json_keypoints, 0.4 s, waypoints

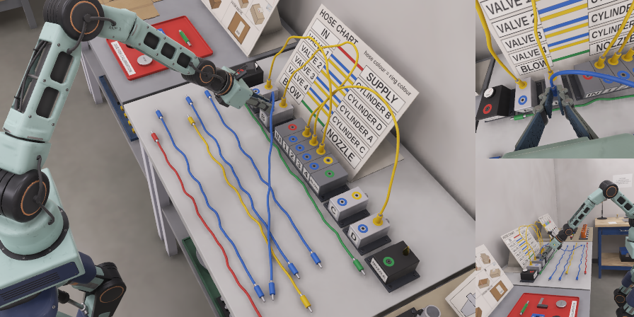R 707 187 77, 71 1 -71, 1 -100 0, 12. Base. Camera 149 -757 1121, 29 58 -76, 90 -44 0
{"arm": {"points": [621.9, 186.0, 162.0, 706.5, 203.0, 77.1, 706.9, 171.0, 77.1]}, "base": [0.0, 0.0, 0.000]}

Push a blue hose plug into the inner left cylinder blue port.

{"arm": {"points": [621.3, 186.0, 164.7, 706.0, 209.2, 80.0, 706.7, 165.0, 80.0]}, "base": [-0.4, 0.0, 0.000]}
